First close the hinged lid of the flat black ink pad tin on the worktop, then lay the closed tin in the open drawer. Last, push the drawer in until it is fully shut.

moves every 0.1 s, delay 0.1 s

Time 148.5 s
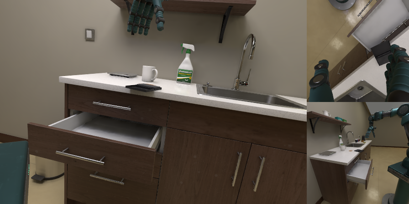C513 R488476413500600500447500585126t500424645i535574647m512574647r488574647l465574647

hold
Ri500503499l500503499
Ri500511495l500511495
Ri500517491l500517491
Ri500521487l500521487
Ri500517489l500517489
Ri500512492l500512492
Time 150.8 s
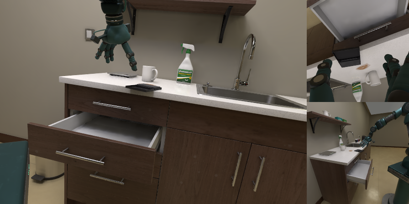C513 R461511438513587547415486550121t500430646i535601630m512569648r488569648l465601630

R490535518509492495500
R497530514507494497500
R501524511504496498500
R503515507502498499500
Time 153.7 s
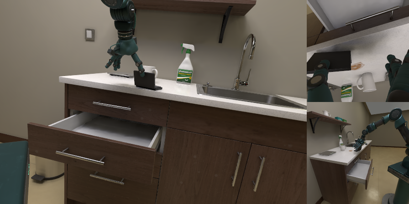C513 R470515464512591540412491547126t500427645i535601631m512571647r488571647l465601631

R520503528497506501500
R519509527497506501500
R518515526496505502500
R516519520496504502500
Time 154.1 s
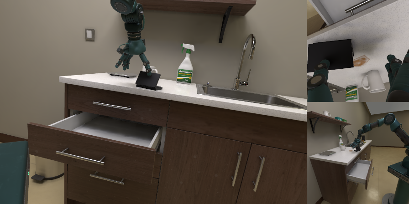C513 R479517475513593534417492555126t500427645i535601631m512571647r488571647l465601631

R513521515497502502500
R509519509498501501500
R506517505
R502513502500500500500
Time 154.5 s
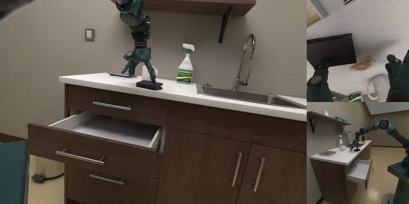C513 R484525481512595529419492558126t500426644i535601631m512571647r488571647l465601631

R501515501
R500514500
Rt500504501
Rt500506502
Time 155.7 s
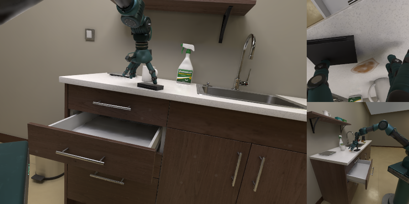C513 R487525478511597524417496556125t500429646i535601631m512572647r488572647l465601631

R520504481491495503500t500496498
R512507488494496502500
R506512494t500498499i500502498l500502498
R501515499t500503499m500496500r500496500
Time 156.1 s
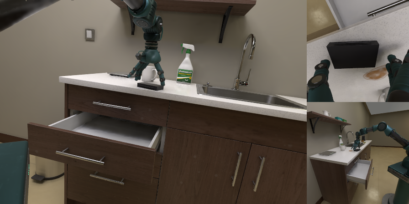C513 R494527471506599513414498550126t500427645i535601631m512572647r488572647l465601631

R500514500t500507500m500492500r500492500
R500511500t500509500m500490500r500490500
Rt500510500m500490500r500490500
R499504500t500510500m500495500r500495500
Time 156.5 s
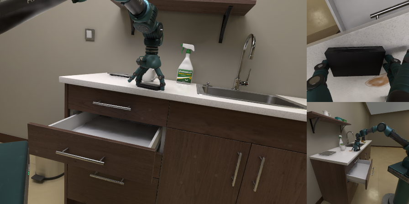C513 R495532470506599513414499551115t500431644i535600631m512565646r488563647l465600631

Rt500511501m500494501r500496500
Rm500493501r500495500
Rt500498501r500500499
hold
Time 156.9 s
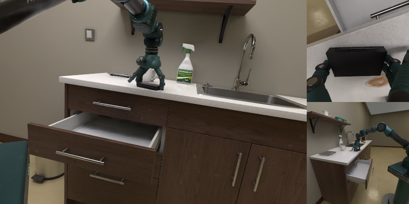C513 R495532470506599513414499551109t500435644i535600631m512563646r488560646l465600631

hold
R501503500t500506501i500502498m500496501r500495501l500502498
Rt500512502i500499500m500491502r500491502l500499500
Rt500517502i500496503m500487502r500487502l500496503
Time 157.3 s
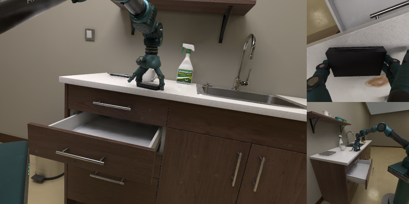C513 R495532470506599513414499551109t500433644i535599632m512562646r488559646l465599632

Rt500517502i500494505m500487502l500494505
R500503500i500495504r500488501l500495504
Ri500497502r500487501l500497502
R495495497t500515502i500497502m500488501l500497502
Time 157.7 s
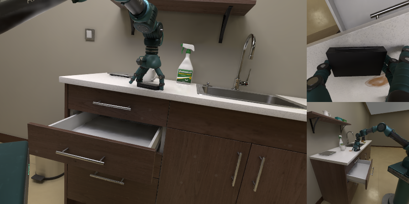C513 R495532470506599513414498551105t500436645i535592638m512559647r488559647l465592638

R489482493
R479473485500498500500i500497502r500486501l500497502
R470476473500495500500
R464484464500493500500
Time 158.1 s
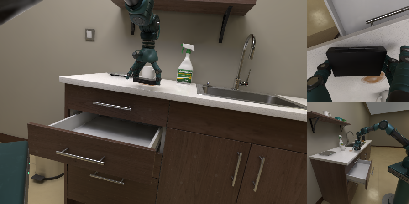C513 R486523464505599513412498547105t500436645i535588640m512559647r488559647l465588640

R463494459500492500500
R462503458500491500500
R463508459500491500500
R465520466500492500500
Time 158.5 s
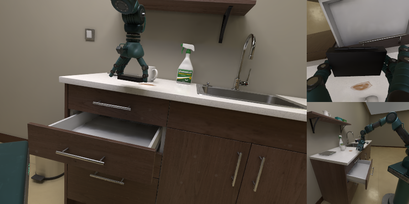C513 R470524447504599515407499536105t500436645i535588641m512559647r488559647l465588641

R469534476500493500500
R476546487500494500500
R482551497500496500500
R486556502499497501500
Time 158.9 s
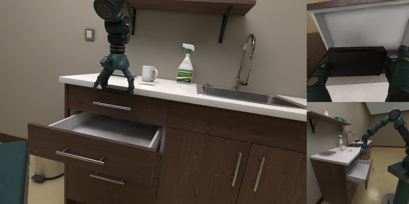C513 R459542440503599515404499528105t500436645i535587641m512559647r488559647l465587641

R487555504500497501500
R488555504500497500500
R488555504500497500500
R490555507
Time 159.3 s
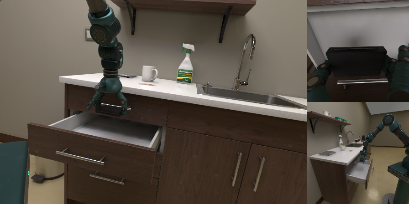C513 R453566442502599515403499524105t500436645i535587641m512559647r488559647l465587641

R494554511501499500500
R499552514
R502548516
R502542513
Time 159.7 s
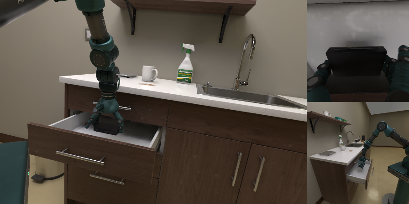C513 R452588448502599515403498523105t500436645i535587641m512559647r488559647l465587641

R502533508
R501524504
R500520502
R500514501
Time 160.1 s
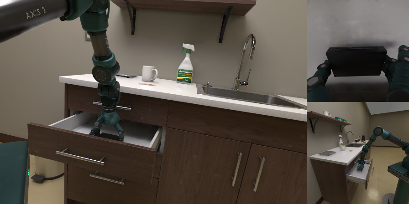C513 R453600450502599516403498523105t500436645i535587641m512559647r488559647l465587641

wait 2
R500500500
R500500500
R500500500
R500502500
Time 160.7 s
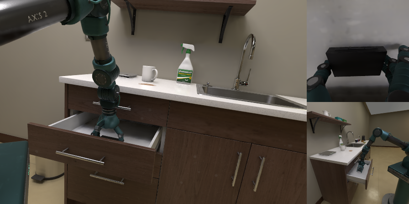C513 R453602450502599516403498523105t500436645i535587641m512559647r488559647l465587641

R500504500
R500505500
R500505500
R500505500
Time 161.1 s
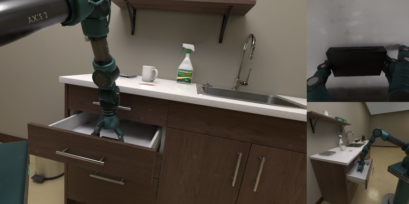C513 R453604450502599516403498523105t500436645i535587641m512559646r488559647l465587641

R500500500
hold
hold
hold
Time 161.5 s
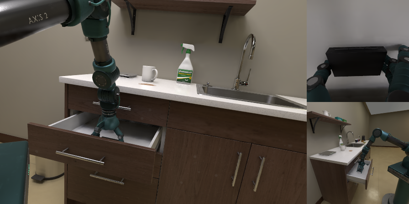C513 R453604450502599516403498523106t500435645i535587641m512559646r488559647l465587641

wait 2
Rt500511502m500493501r500491501
R500501500t500503501m500498501r500497501
Rt500499500m500501500r500501500
hold
Rt500499500m500501500
Rt500499500m500501500r500501500
Rt500497500m500503500r500503500
Rt500493500i500506496m500509500r500509500l500506496
Rt500491500i500508494m500513500r500510500l500508494
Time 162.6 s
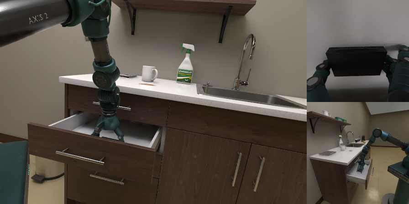C513 R453604450502599516403498523114t500431644i535588640m512564646r488564646l465588640

Rt500493500i500511492m500512499l500511492
Ri500508494m500504500l500508494
Ri500508494m500499500l500508494
R500489499i500506495m500497501l500506495
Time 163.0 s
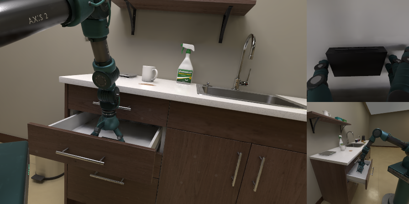C513 R453604450502599516403498523126t500424644i535599633m512574646r488571646l465599633

R500473498i500504496l500504496
R500457497t500501500
R499448497t500502500
R496445494
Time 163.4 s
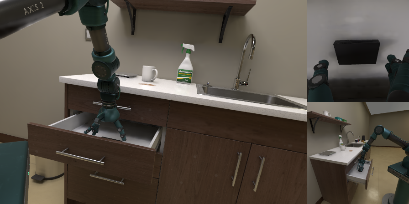C513 R453588449502599516403498523126t500425644i535599632m512572647r488571646l465599632

R491447489500499500500i500502498l500502498
R481459479500498500500
R469475469500498500500
R462490462499497499500i500503498l500503498
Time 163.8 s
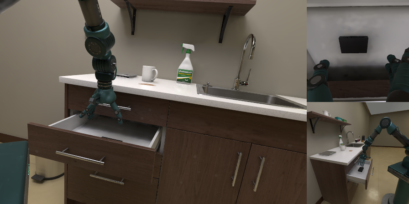C513 R445570441502599517402498521126t500426644i535598633m512572647r488571646l465598633

R460497459499497499500i500505496l500505496
R460500458500497500500i500504496l500504496
R459501459500497500500i500503497l500503497
R458502459500497500500i500502498l500502498
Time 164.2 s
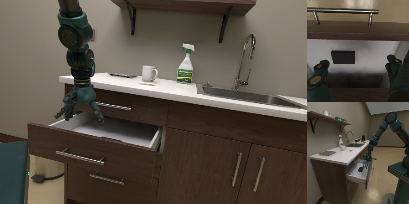C513 R427570423502599517401500516126t500426644i535600632m512572647r488571646l465600632

R459501459500497500500i500503498l500503498
R459501459500497500500
R460502460500497499500
R463512463499497499500
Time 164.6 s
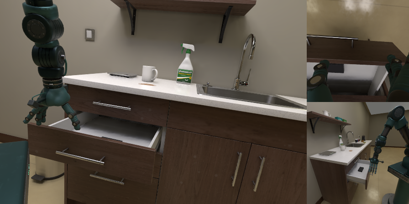C513 R409570406503598518401501512126t500426644i535602630m512572647r488571646l465602630

R467525468499497500500i500501499l500501499
R478540478
R490550491
R498554500
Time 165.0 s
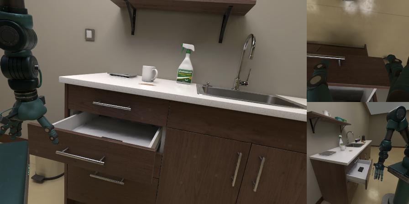C513 R399586397503599517400501509126t500426644i535602629m512572647r488571646l465602629

R501551504
R502538510
R503522516
R505509522501500500500
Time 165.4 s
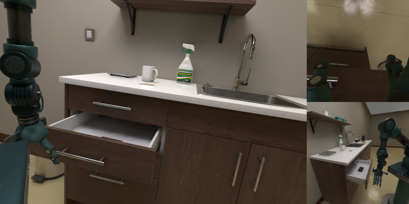C513 R400602401502599517400501509126t500426644i535602629m512572647r488571646l465602629

R506503526502500500500
R507501531505500499500
R508500539508499498500
R509500545510499498500
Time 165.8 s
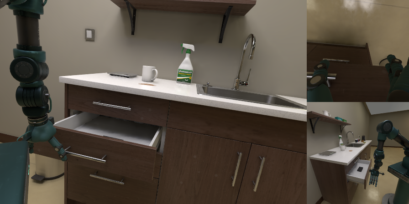C513 R403603414504597523401502510126t500427644i535603629m512572647r488571646l465603629

R510501545510499498500
R510501545510499498500
R509500545510499498500
R509500544510499498500
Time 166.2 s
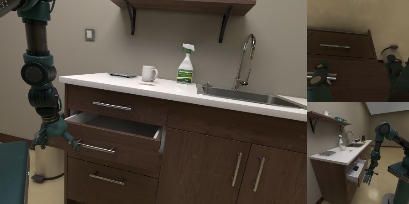C513 R407604433507593536401503511126t500427644i535603629m512572647r488571646l465603629

R509501544510498497500
R509500543510498497500
R509500542509499498500t500499500
R507500535507499499500
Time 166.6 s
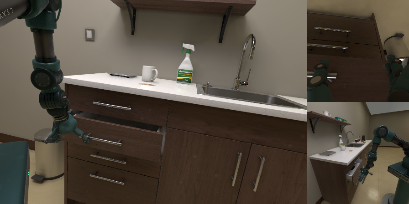C513 R412604451510587549401505511126t500427645i535603629m512572647r488571646l465603629

R506500527504499499500
R505500522
R504499521
R504499521
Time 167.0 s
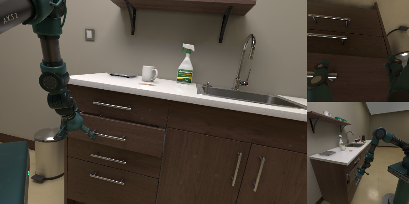C513 R414604462510585552401505511126t500426645i535603629m512572647r488571646l465603629

R504500520
R503500514
hold
hold
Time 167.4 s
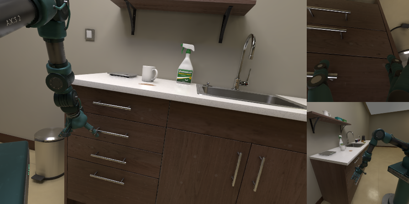C513 R415604467510585552401505511126t500426645i535603629m512572647r488571646l465603629

R499500499
hold
hold
R499500499
hold
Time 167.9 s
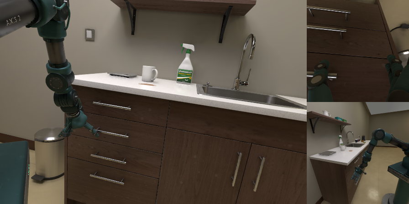C513 R415604467510585552401505510126t500426645i535603629m512572647r488571646l465603629

hold
R498498489
R496495478
R493490469
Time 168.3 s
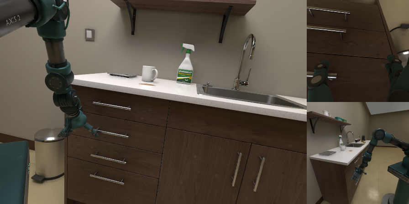C513 R414603464510585552401505510126t500426645i535603629m512572647r488571646l465603629

R492486464
R492483463
R493484466
R494487474
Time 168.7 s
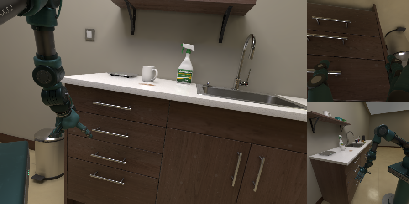C513 R411597449510585552401505510126t500426645i535603629m512572647r488571646l465603629

R496491482
R499496491
hold
hold
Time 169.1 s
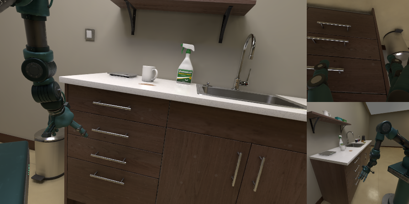C513 R410594442510585552401505510126t500426645i535603629m512572647r488571646l465603629

hold
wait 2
R500500501
hold
hold
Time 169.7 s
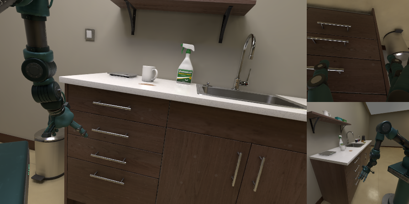C513 R410594443510585552401505510126t500426645i535603629m512572647r488571646l465603629

hold
hold
hold
hold
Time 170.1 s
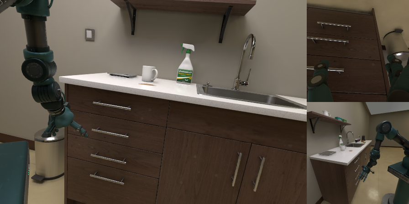C513 R410594443510585552401505510126t500426645i535603629m512572647r488571646l465603629

hold
hold
hold
hold
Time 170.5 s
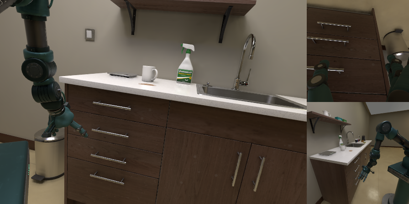C513 R410594443510585552401505510126t500426645i535603629m512572647r488571646l465603629

done
